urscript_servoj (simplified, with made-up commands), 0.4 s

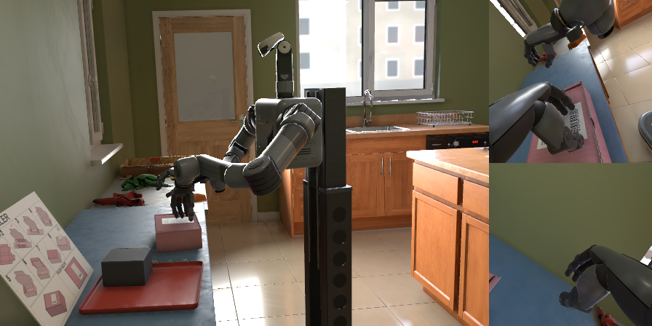R joints 1 63 -50 129 -44 -78 102, 487 -253 943, 60 -24 -76, 71 -27 65, 30, tips 17 23 124, 26 70 125, 6 70 124, -15 70 121. L joints 46 46 -63 120 68 -56 -5, 434 -34 889, -8 0 -100, -16 99 1, 48, tips 17 -15 123, 26 -79 125, 6 -79 124, -15 -79 121. Torso joints 679. Base. Camera 719 1641 1351, -29 -94 -16, -95 30 -4
right: servoj([0.0094, 1.1016, -0.8782, 2.2507, -0.7618, -1.3594, 1.7720])
right: rq_move(175)
right: set_thumb([0.017, 0.023, 0.124])
right: set_index([0.026, 0.070, 0.125])
right: set_middle([0.006, 0.070, 0.124])
right: set_ring([-0.015, 0.070, 0.121])
left: servoj([0.7952, 0.8075, -1.1048, 2.0875, 1.1897, -0.9710, -0.0868])
left: rq_move(128)
left: set_thumb([0.017, -0.015, 0.123])
left: set_index([0.026, -0.079, 0.125])
left: set_middle([0.006, -0.079, 0.124])
left: set_ring([-0.015, -0.079, 0.121])
set_torso([0.679])
set_base([0.000, 0.000, 0.0000])

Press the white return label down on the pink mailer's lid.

right: servoj([0.0086, 1.1005, -0.8794, 2.2489, -0.7637, -1.3585, 1.7736])
right: set_index([0.025, 0.070, 0.125])
right: set_middle([0.006, 0.069, 0.124])
left: servoj([0.7990, 0.8121, -1.0969, 2.0902, 1.1979, -0.9744, -0.0892])
left: rq_move(127)
left: set_thumb([0.017, -0.014, 0.124])
left: set_middle([0.006, -0.080, 0.125])
set_base([0.000, 0.000, 0.0005])
